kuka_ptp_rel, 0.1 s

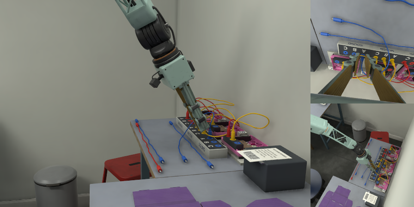R joints -25 41 101 -45 16 64, 898 340 89, 48 2 -88, -4 100 0, 21. Torso joints 36. Base. Camera 550 -659 385, 19 96 -21, 98 -19 0

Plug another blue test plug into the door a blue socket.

PTP_REL {A1 0.43, A2 -0.41, A3 -0.23, A4 6.45, A5 0.89, A6 -8.10}
